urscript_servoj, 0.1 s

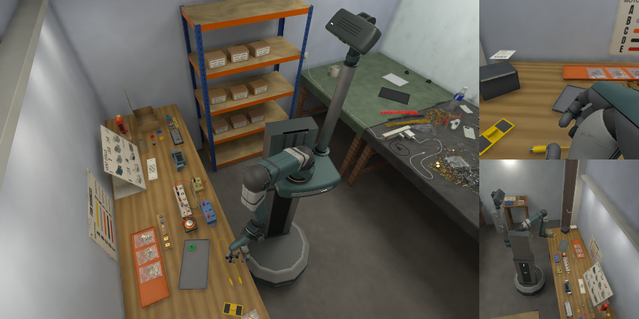R joints 57 59 135 -67 54, 330 -348 115, 64 -8 -77, -13 -99 0, 14, tips 17 26 106, 17 68 108, 7 44 74. Torso joints 794. Base. Camera 738 -422 1311, -65 13 -75, 20 98 0
servoj([0.9941, 1.0357, 2.3575, -1.1609, 0.9492])
rq_move(217)
set_thumb([0.017, 0.026, 0.106])
set_index([0.017, 0.068, 0.108])
set_middle([0.007, 0.044, 0.074])
set_torso([0.794])
set_base([0.000, 0.000, 0.0000])

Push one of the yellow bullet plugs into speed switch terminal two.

servoj([0.9936, 1.1601, 2.2806, -1.2128, 0.9591])
